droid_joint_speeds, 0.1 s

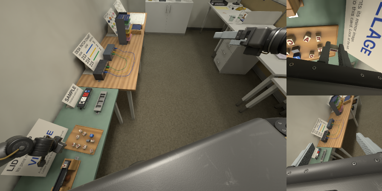R joints 58 118 -45 142 -25 -8 -40, 419 -453 640, 91 18 -36, 4 -93 -37, 110. L joints 47 58 -88 101 -41 -45 74, 451 416 101, 34 14 -93, 59 74 33, 21. Torso joints 917. Camera 120 -23 844, 57 -19 -80, -32 -95 0

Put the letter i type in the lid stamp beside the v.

[-0.01, -0.01, 0.01, 0.00, -0.01, -0.01, 0.00, 0.00, -0.20, 0.29, 0.07, 0.78, -0.18, -0.57, 0.66, 0.84, 0.001]
